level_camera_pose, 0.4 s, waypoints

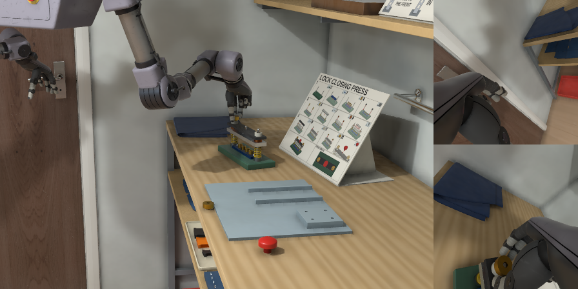R 66 464 2018, 2 100 -2, 31 1 95, 33, tips 15 23 124, 23 71 125, 5 71 126, -11 40 64, -27 38 58. L -619 415 2138, 0 100 0, -48 0 -88, 96, tips 15 12 123, 26 -105 124, 5 -106 125, -16 -106 122, -40 -102 103. Base. Camera 589, 0 27 96, 100 -1 0
R517616755502600498531501595033t500500500i500500500m500500500r500500500l500500500 L345604784500600500452500412096t500500500i500500500m500500500r500500500l500500500 B500500500

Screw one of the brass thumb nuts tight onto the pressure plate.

R517616755501600499446501584033t499501500r500500502l500500501 L345604785500600500452500412096
